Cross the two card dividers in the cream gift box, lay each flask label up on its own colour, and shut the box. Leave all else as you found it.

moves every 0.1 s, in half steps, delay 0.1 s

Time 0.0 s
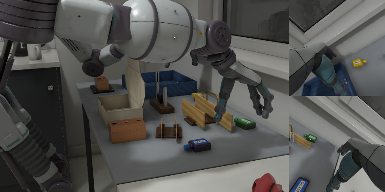C515 R570573473500600500596500528119t521486652i530630654m506630655e447496409 L545565636500600500404500472119t521514652i530370654m506370654e434569679

hold
R502490499 L502490499e499498490
R504468501501500498500e490510503 L502468501501500498500e499490471
R504446501e483512507 L504444501e496474460
R500442500501500498500e487496505 L502436499501500498500e495462456
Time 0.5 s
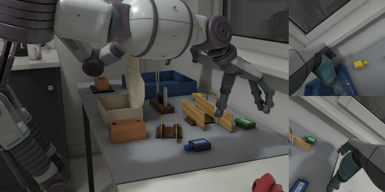C515 R571566474502600501596498528119t521486652i530630654m506630655e446497410 L545558636501600500404501472119t521514652i530370654m506371655e434566674

R502440499499500498500e493478504 L500440500e491458457
R498458501e494484508 L498460501e485462458
R498476501499500502500e493498512 L498480501499500502500m500498500e475466461
R494504500499500504500e493512514 L496506499499500504500e472482464
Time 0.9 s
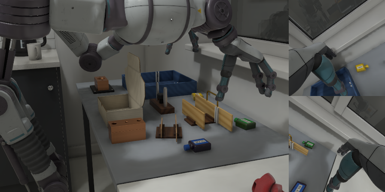C515 R571556473502600501596498528119t521486652i530630654m506630655e444493411 L545548636501600500404501472119t521514652i530370654m506370655e432558666

R494516500 L495518497e481500474
R496514499499500502500
L502498499m500501500
hold
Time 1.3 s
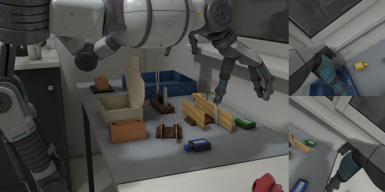C515 R570558473500600500596500528119t521486652i530630654m506630655e444495413 L545551636500600500404499472119t521514652i530370654m506369655e429558662

hold
Li499500500m500503500
Li497500500m500524497
Li494500500m501558478
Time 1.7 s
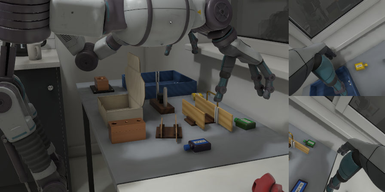C515 R570558473500600500596500528119t521486652i530630654m506630655e444495413 L545551636500600500404500472119t521514652i529370654m506378654e429558662

Li493500499m502567449
Lm502544446
Lm502516464
hold
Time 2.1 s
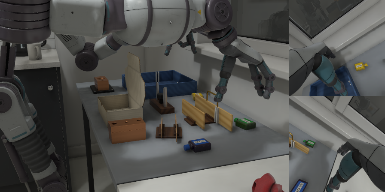C515 R570558473500600500596500528119t521486652i530630654m506630655e444495413 L545550636500600500404500472084t521514652i522374654m508445597e429558662

Lm500501496
L501498502i499501500
R500500500 L486492510t500496501i500504500
L468484519t500493501i500507500
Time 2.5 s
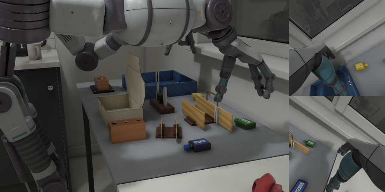C515 R570558473500600500596500528119t521486652i530630654m506630655e444495413 L544550636500600500404500472080t522513652i522379655m508446593e429558663

L448476532t500490501i500507499
L437470543t500490501i500507499
L441470542t500490500i500507499
L453480533t500490500i500508500
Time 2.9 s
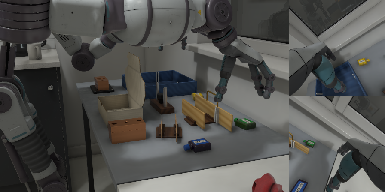C515 R570558473500600500596500528119t521486652i530630654m506630655e444495413 L532544644500600500404500472062t522500654i522389655m508446593e421559669

L474488517t500490500i500510500
L489496507t500490500i500510500
Lt500490500i500511500
Lt500490500i500511500
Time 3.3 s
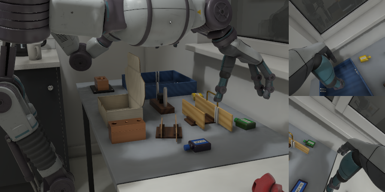C515 R570558473500600500596500528119t521486652i530630654m506630655e444495413 L528543647500600500404500472043t522487653i522402655m508446593e419559671

Lt500490500i501511500
Lt500491500i501511500
Lt500490500i501511500 B495499497
Lt500490500i500505500 B483497488
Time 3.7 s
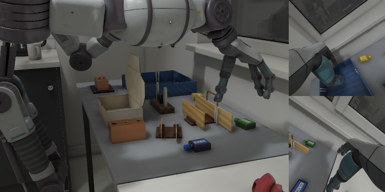C515 R569558473500600500596500528119t521486652i530630654m506630655e443495412 L528543646500600500404500472024t521475654i523415655m508446593e419559670

Lt500490500i500505500 B468495477
Lt500500499i500502500 B454493467
Lt501492498i502512498m500500498 B446492462
Lt500499500i500502500m500499500 B445492461
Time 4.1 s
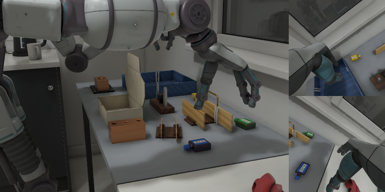C515 R544558450500600500598500520119t521486652i530630654m506630655e413495401 L519543626499600500402499481013t522468653i524422655m508446593e412559660

Lt500497500 B450493465
Lt499498501m500500501 B461494472
Lt500494499i501506499m500500499 B477496483
Lt499500500i500499500m500501500
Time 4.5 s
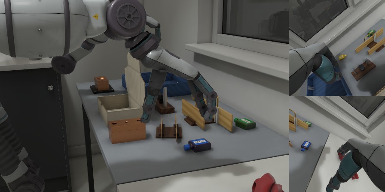C515 R516557429501600500599499511119t521486652i530630654m506630655e383495391 L505542607500600500401500489008t522463653i524423655m508445593e403559650

Lt500499500i500498500
Lt500501501m500500501
hold
hold
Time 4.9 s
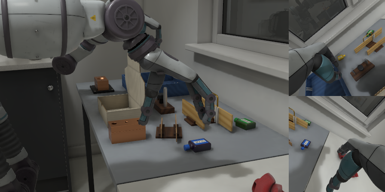C515 R519558430500600500599500512119t521486652i530630654m506630655e384495392 L508544608499600500401499489009t521463653i524421655m508446593e404559650

hold
hold
hold
hold
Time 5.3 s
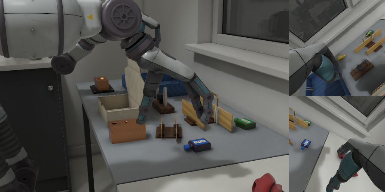C515 R518558430500600500599500511119t521486652i530630654m506630655e383495392 L507543608500600500401500489009t521463654i524421655m508446593e404559650

hold
hold
Ri499500500m500495500
Ri496500500m500471496
